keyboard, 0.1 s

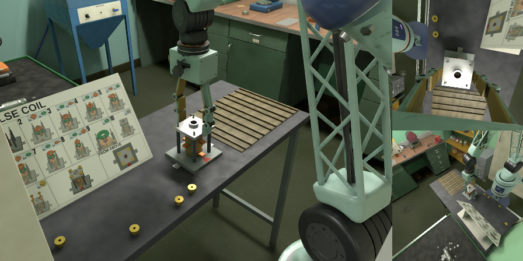R -7 563 891, 0 100 0, -73 0 68, 98. Base. Camera 693, 0 55 83, 100 0 0

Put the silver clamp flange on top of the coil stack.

> z12
